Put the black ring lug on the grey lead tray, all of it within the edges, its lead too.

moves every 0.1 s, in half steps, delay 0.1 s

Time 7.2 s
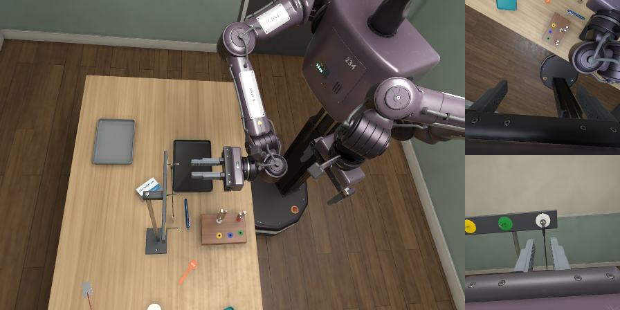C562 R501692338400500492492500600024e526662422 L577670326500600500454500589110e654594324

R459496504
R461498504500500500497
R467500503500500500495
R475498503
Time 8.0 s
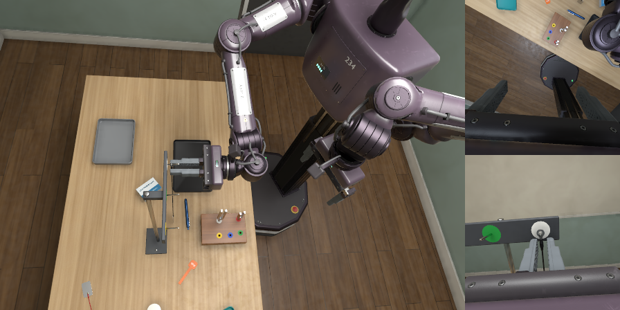C562 R488691337400500492492500600014e524663425 L577670326500600500454500589110e654594324

R501498504498500501486
hold
R501498504500500500500
hold
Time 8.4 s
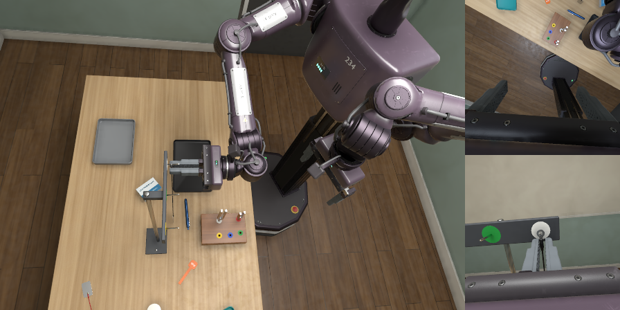C562 R487691337400500492492500600005e524663425 L577670326500600500454500589110e654594324

hold
hold
hold
hold
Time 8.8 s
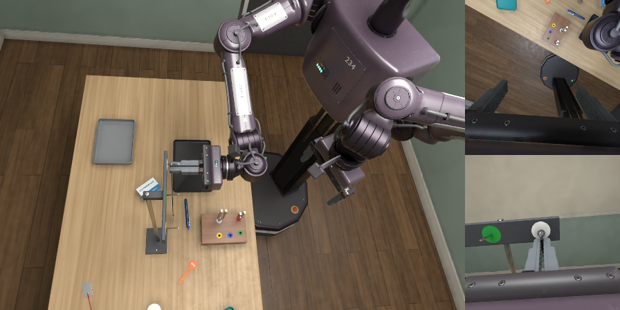C562 R487691337400500492492500600004e524663425 L577670326500600500454500589110e654594324

hold
R504496505
R508494505
R513492506
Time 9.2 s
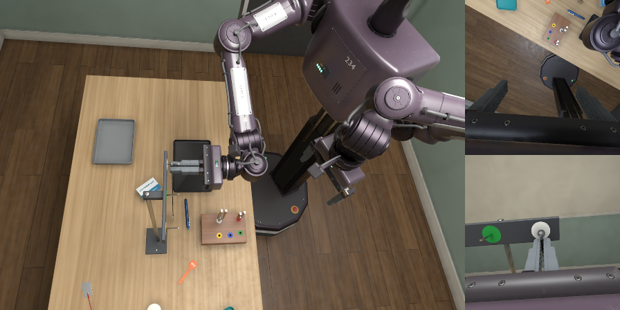C562 R488691337400500492492500600004e524663425 L577670326500600500454500589110e654594324

R517494505
R521494505
R524494506
R528494507
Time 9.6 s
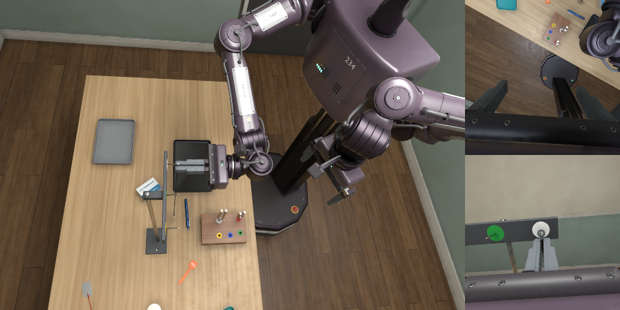C562 R492690338400500492492500600004e524662425 L577670326500600500454500589110e654594324

R529492509
R519486517
R508480527500500500500
R506478534
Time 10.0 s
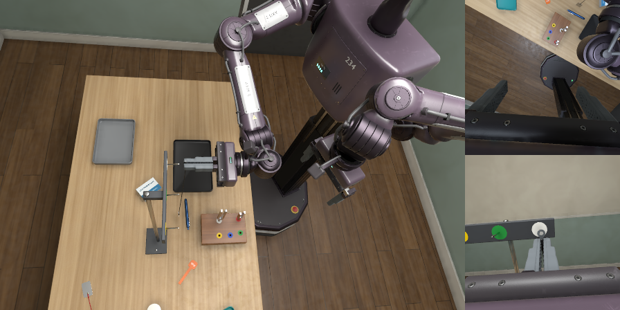C562 R497688341400500492492500600004e523659426 L577670326500600500454500589110e654594324

R510478535
R512480534500498500500
R510482535499498498500
R504482539
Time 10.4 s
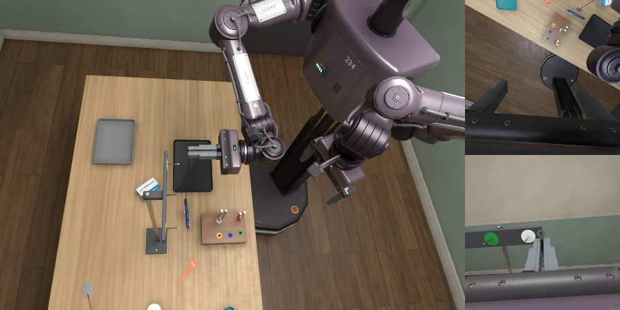C562 R498684347400501490490500600004e520656430 L577670326500600500454500589110e654594324

R495482544499498498500
R479482552
R467484561501498497500
R455486570501498497500
